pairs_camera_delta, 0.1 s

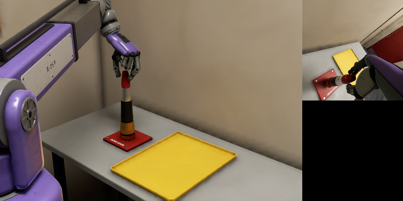R -81 -82 1356, -13 93 34, 92 25 -32, 25, tips 11 26 122, 25 65 123, 8 67 124, -8 28 64, -17 31 56. Base. Camera 1483, -1 -92 -39

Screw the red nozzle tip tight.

position x=-5 y=-43 z=-30 rotation rx=+0.7 ry=+1.1 rz=-2.7 grip=+14 thumb thumb_x=+3 thumb_y=-7 thumb_z=+0 index index_x=-1 index_y=+11 index_z=+0 middle middle_x=-1 middle_y=+8 middle_z=+0 ring ring_x=+0 ring_y=+0 ring_z=+3 little little_x=+0 little_y=+0 little_z=+7 | base forward=+0 left=+0 turn_left=+0.0
